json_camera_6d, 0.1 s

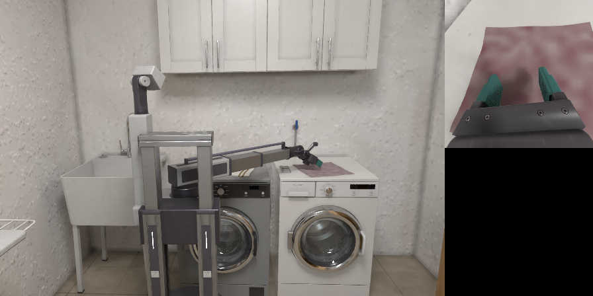R 627 98 2167, 78 43 45, 41 19 -89, 68. Base. Camera 1461, -2 -98 -21
{"arm": {"position": [0.627, 0.098, 2.167], "rotation": [0.471, -0.882, 0.028, 0.407, 0.189, -0.894], "gripper": 0.068}, "base": [0.000, 0.000, 0.000]}

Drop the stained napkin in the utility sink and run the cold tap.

{"arm": {"position": [0.627, 0.097, 2.167], "rotation": [0.472, -0.881, 0.028, 0.407, 0.189, -0.894], "gripper": 0.068}, "base": [0.000, 0.000, 0.000]}
